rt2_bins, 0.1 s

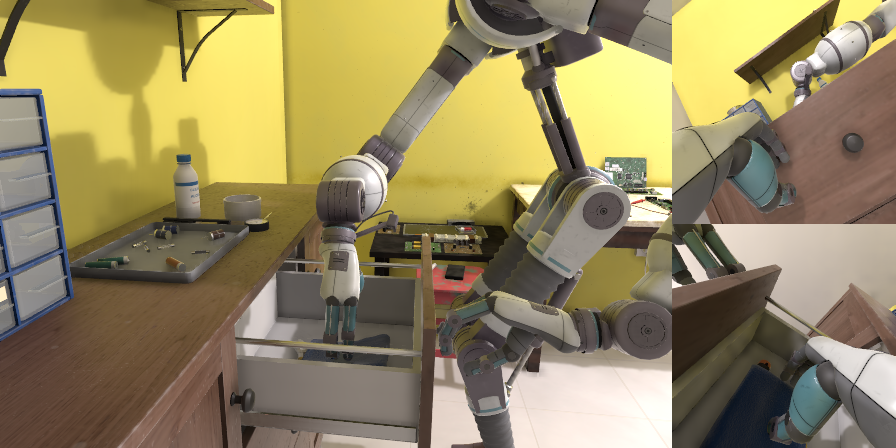R 351 398 84, -2 -9 -100, 1 100 -9, 63, tips 21 16 153, 30 99 155, 6 100 155. L 153 478 111, 71 0 -70, -70 1 -71, 35, tips 21 -30 153, 30 -86 155, 6 -86 154. Camera 233 1221 520, 16 -95 -26, -99 -16 -1

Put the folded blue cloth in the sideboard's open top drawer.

0 127 133 127 120 128 128 140 128 133 127 128 125 127 128 126 127 128 128 128 128 128 128 180 128 128 128 128 128 128 128 128 128
